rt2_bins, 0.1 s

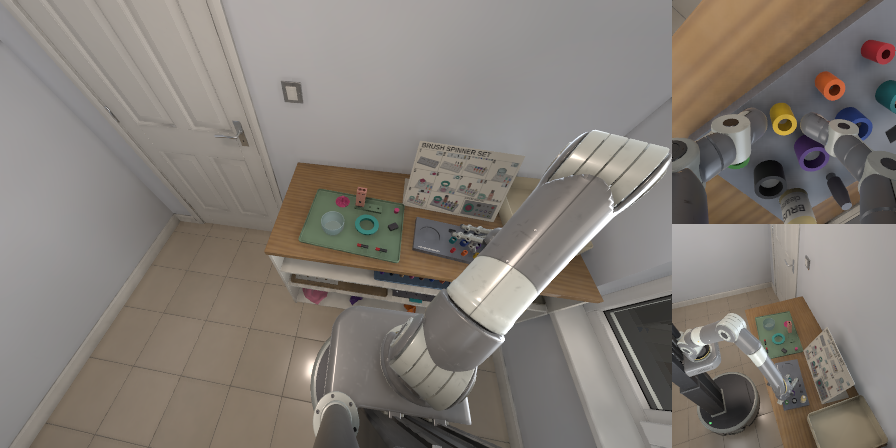R 484 -355 912, 13 12 -98, 71 68 18, 26, tips 0 -26 176, 30 120 161, 0 24 178, -30 121 161. Base. Camera 11 165 1724, 56 7 -83, 13 -99 0

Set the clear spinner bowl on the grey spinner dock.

0 128 128 128 128 128 128 210 128 128 128 128 128 128 128 128 128 128 128 128 128 128 128
